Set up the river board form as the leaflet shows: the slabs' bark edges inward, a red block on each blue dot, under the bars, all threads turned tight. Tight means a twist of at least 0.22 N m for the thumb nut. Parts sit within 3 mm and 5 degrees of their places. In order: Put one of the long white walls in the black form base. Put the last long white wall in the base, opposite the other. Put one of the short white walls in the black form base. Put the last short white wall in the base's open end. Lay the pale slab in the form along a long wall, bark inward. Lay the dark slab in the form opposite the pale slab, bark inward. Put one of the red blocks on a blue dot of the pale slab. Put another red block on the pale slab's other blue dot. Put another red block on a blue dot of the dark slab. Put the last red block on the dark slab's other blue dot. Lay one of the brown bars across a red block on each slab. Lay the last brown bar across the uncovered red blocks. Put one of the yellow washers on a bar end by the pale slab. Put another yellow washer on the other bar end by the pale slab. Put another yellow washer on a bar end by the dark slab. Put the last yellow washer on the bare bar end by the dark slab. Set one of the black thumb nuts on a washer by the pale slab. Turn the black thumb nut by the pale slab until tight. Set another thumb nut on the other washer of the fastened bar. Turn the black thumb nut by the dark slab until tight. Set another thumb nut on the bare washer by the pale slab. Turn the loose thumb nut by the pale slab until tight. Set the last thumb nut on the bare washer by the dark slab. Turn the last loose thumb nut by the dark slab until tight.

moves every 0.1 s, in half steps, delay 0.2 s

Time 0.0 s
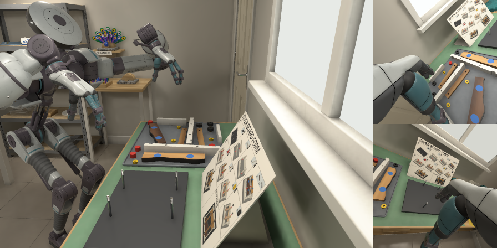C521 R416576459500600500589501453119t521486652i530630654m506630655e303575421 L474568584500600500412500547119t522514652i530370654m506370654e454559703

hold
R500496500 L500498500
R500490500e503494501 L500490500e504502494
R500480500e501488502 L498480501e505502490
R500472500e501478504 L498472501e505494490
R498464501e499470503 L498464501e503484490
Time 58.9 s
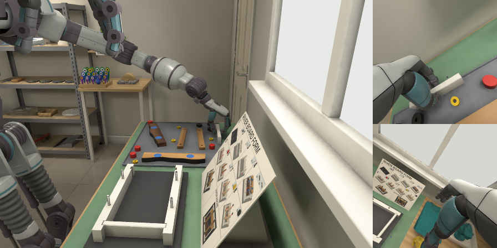C521 R457507355500600500600500495119t521486652i530630654m506630655e333484303 L540630560500600501400500505011t522459652i534428654m509427654e418535611

Lt502484495
hold
L500496500
L500484500
L498468496500502500500
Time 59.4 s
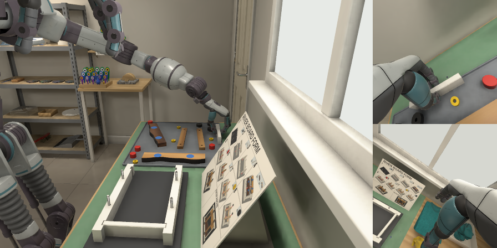C521 R457506355500600500600500495119t521486652i530630654m506630655e333484303 L540629560500600501400500505011t521459652i533427654m509427654e418535611

L485460479500510500500
L471460458500518500500
L454468437500528500500
L447474424500534502500
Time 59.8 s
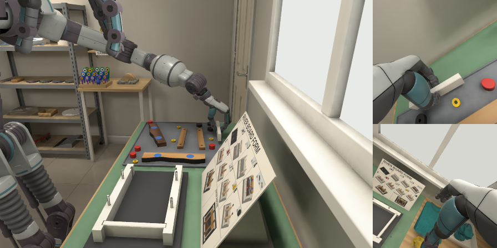C521 R457506355500600500600500495119t521486652i530630654m506630655e333484303 L537622556500600501401500512011t521459652i533427654m509427654e417532614

L444480418500538502500e497482510
L444482418500538502500e502482506
L444482418500538502500e504486502
L440486416500538502500e506490498
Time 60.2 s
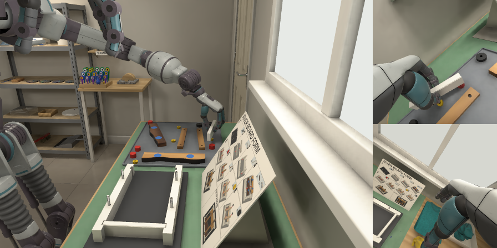C521 R457506355500600500600500495119t521486652i530630654m506630655e333484303 L527618541501600502406500534011t522459652i533427654m509427654e415529616

L442486416500538502500
L442486418500538502500
L442490418500538504500
L444490416500538504500
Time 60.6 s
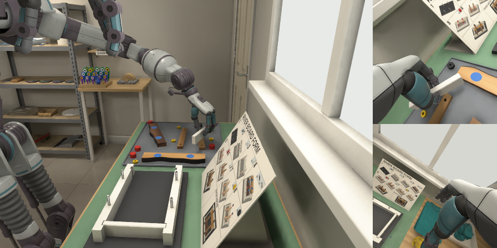C521 R457506355500600500600500495119t521486652i530630654m506630655e333484303 L515614524501600503419499558011t522459652i533427654m509427654e417528616

L444492416500538502500e523496482
L442492416500538502500e526496480
L442492416500538502500e528500476
L442494416500538502500e528504470
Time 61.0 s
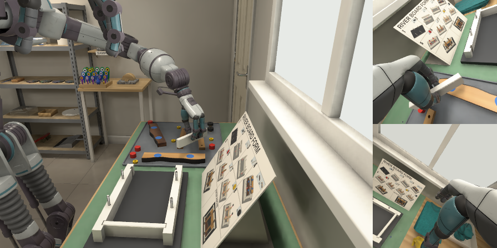C521 R457507355499600500600501495119t521486652i530630654m506630655e333484303 L503613506501600503438498578011t522459652i533427654m509427654e421527612

L442496416500538502500e530504466
L444494416500538502500
L442498416500538502500
L442498418500538502500
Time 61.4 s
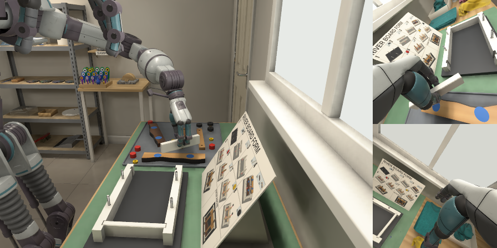C521 R457506355500600500600500495119t521486652i530630654m506630655e333484303 L491611489501600503462498592011t522459652i533427654m509427654e427528605

L444498420500536502500
L447500424502534502500e536506448
L455502433502530500500e533504452
L462502443500524500500e525506458
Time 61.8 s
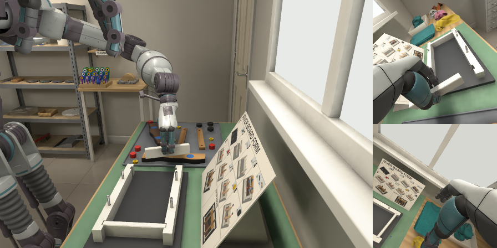C521 R457506355499600500600501495119t521486652i530630654m506630655e333484303 L477611470501600504491497600011t522459652i533427654m509427654e434531595

L471508460500518502500
L482508475500512500500
L491508487500506500500
L494504494
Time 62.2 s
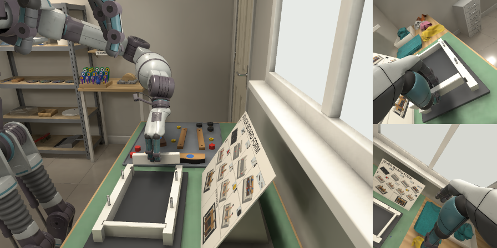C521 R457506355500600500600500495119t521486652i530630654m506630655e333484303 L471612461502600504505496600011t522459652i533427654m509427654e438532588

hold
hold
hold
L498500500500504504500
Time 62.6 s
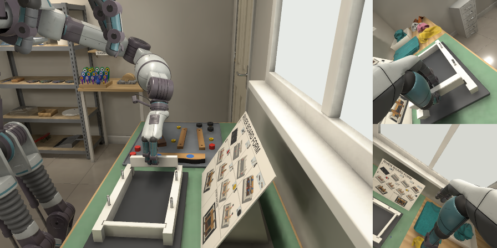C521 R457506355500600500600500495119t521486652i530630654m506630655e333484303 L470613460502600504506496600011t522459652i533427654m509427654e439533587

L494504502499504508500
L496508502500502506500
L498512502
L500512500
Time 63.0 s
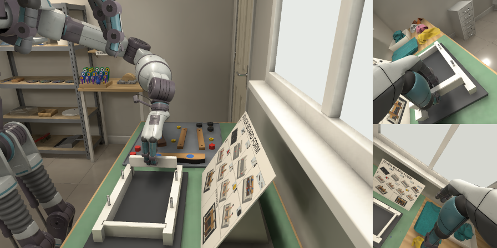C521 R457507355500600500600500495119t521486652i530630654m506630655e333484303 L469614460499600504508497600011t522459652i533427654m509427654e438533587

L500512500
L500512500
L500516500
L500522500
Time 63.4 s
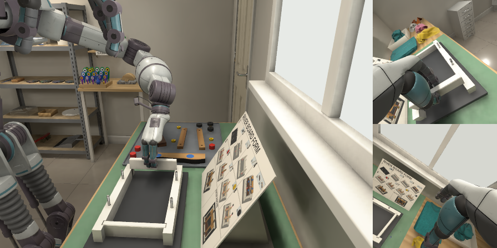C521 R457506355500600500600500495119t521486652i530630654m506630655e333484303 L469617460499600504508497600011t522459652i533427654m509427654e438535586

L500528500
L500530500
L500530500
L500522500
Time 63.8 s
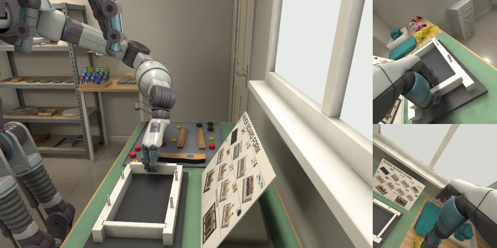C521 R457507355500600500600500495119t521486652i530630654m506630655e333484303 L469623460499600504508497600011t522459652i533427654m509427654e437538585

L500512500e502500498
hold
hold
hold
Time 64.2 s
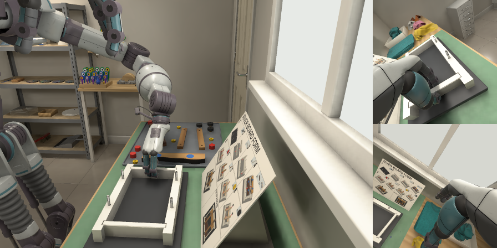C521 R457506355500600500600500495119t521486652i530630654m506630655e333484303 L469625460499600504508496600011t522459652i533427654m509427654e437539585

Lt501492498i500505499m500504499
Lt499500500i500501500m500501500
L500502500t500501500i500499500m500499500
L500502500
Lt500500499i500499500m500499500
Lt500501500i500498500m500499500
Lt500505500i500494500m500494500
Lt500507501i500493500m500492500
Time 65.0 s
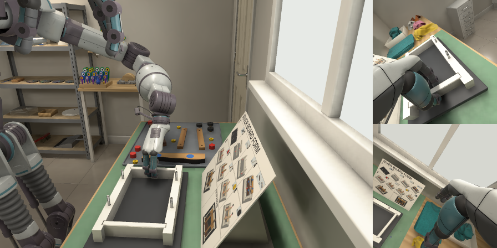C521 R457507355500600500600500495119t521486652i530630654m506630655e333484303 L469626460499600504508497600015t521461652i533425655m509426654e437539585

Lt500505500
Lt500501500i500497500
hold
hold
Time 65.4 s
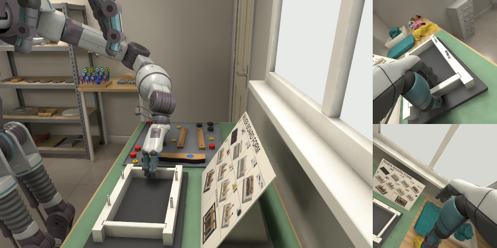C521 R457506355500600500600500495119t521486652i530630654m506630655e333484303 L469626460499600504508497600028t521466653i533418654m509418654e437539585

hold
L500482500
L500462502t500502500i500498500m500498500
L505450512t500506500i500494500m500494500
L510452529t500509500i500491500m500491500
L522468558498500500500t500511500i500490500m500490500
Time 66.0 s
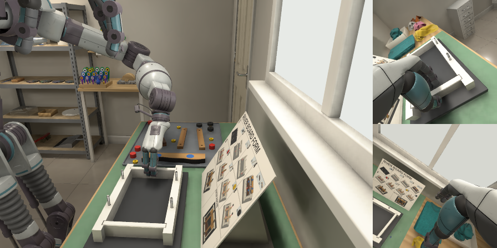C521 R457506355500600500600500495119t521486652i530630654m506630655e333484303 L470619461499600504508497600033t521468653i533415654m509415654e438536587

L530486580t500511500i500489500m500489500e472478554
L533504593498500500500t500509500e468484556
L537508593498500500500e466490552
L534518591e465498546
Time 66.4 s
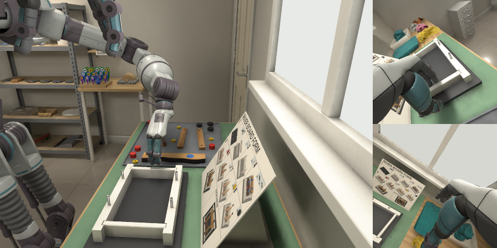C521 R457506355500600500600500495119t521486652i530630654m506630655e333484303 L475615476500600502508498600059t521481653i533402655m509402654e432531597

L532518585498498500500e467498538
L529520572e472498530
L524522564e478502523
L520520554500500500500e483504517
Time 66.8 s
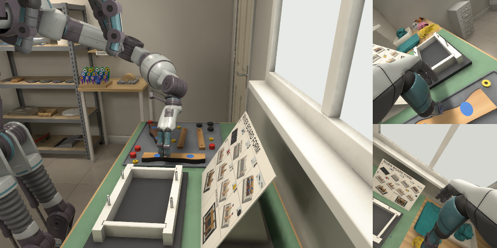C521 R457506355500600500600500495119t521486652i530630654m506630655e333484303 L482618492500600500507500600062t521483653i533401654m509401654e425531606

L517516541e487502513
L510508523
hold
L500500500
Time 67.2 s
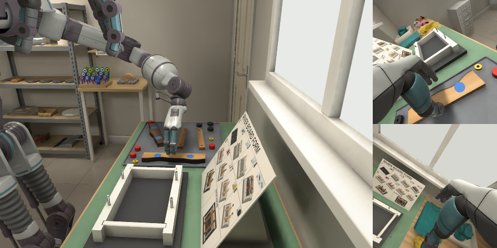C521 R457506355500600500600500495119t521486652i530630654m506630655e333484303 L486622502500600500507500600062t521484653i533401654m509401654e423532608

hold
L500504500t500498500i500501500m500501500
L502518498500500498500t500495500
L502534496500498498500t500498500
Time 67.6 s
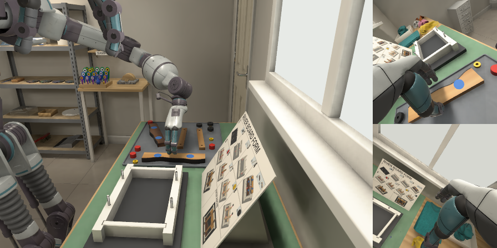C521 R457506355500600500600500495119t521486652i530630654m506630655e333484303 L486622502500600500507500600062t521483653i533401654m509401654e423532608

L502540496i500501500m500501500
L502536498
L500528500
L498522500
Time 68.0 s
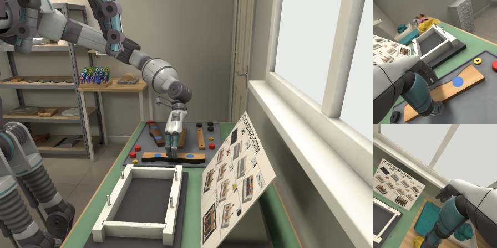C521 R457506355500600500600500495119t521486652i530630654m506630655e333484303 L486629502500600500507500600058t521481653i533403655m509402654e423536606

L500510500
L500504500
hold
Lt500497500i500503500m500503500
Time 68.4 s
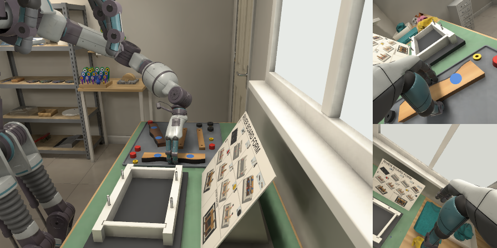C521 R457506355500600500600500495119t521486652i530630654m506630655e333484303 L486632502501600500507500600058t521481653i533403655m509403654e422537606

Lt500496500i500505500m500505500
Li500505500
Lt500496500i500505500m500505500
Li500505500m500505500
Lt500497500i500505500m500505500
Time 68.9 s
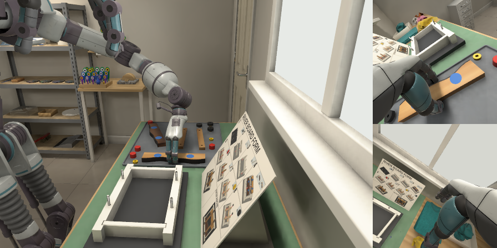C521 R457506355500600500600500495119t521486652i530630654m506630655e333484303 L486632502501600500507500600050t521477653i533408655m509407654e422537606

Lt500502500i500501500m500499500
Lt501493499i500503499m500503499
Lt501483497i499507498m500507497
Lt502476496i499510498m499511497
Li499510498
Lt502478495i499512498m499512497
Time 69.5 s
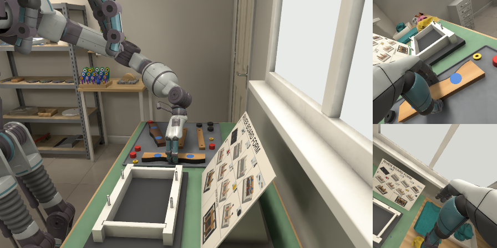C521 R457506355500600500600500495119t521486652i530630654m506630655e333484303 L486632502501600500507500600043t521474653i533412654m509410654e422537606

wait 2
L498486494500504500500
L497470486500508500500e512484497
L496454468500518500500
L491448451500528500500
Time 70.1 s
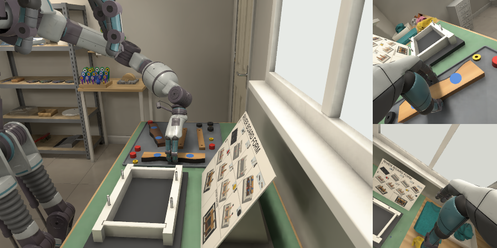C521 R457506355500600500600500495119t521486652i530630654m506630655e333484303 L486628500501600500511500599043t522474653i533412655m509411654e423536605

L488446439500534500500
L491444435500536500500
L489446435500538502500e548484445
L489448435502538502500e550482441
